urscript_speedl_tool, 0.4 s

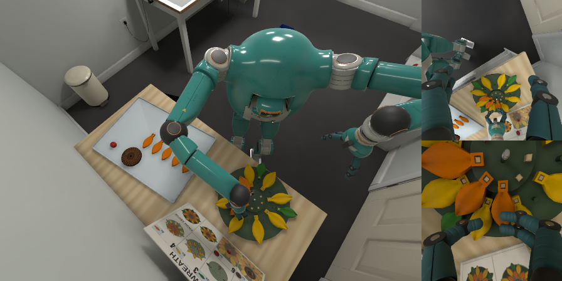R 60 887 107, -1 100 -1, 45 0 -89, 25, tips 0 -23 131, 12 20 131, -12 19 131. L 409 652 240, 1 100 0, 24 0 -97, 126, tips 0 75 145, 12 -74 147, -12 -74 147. Base. Camera 1711, -4 90 43, 100 5 0

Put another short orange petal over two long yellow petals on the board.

speedl(in_tool([-0.050, -0.103, -0.074, 0.02, 0.02, 0.86]), a=5) # right
rq_move(161) # right
set_thumb([0.000, 0.000, 0.000]) # right
set_index([0.000, 0.000, 0.000]) # right
set_middle([0.000, 0.011, 0.000]) # right
speedl(in_tool([0.000, 0.000, 0.000, 0.00, 0.00, 0.00]), a=5) # left
rq_move(0) # left
set_thumb([0.000, 0.000, 0.000]) # left
set_index([0.000, 0.000, 0.000]) # left
set_middle([0.000, 0.000, 0.000]) # left
set_base([0.000, 0.000, 0.000])
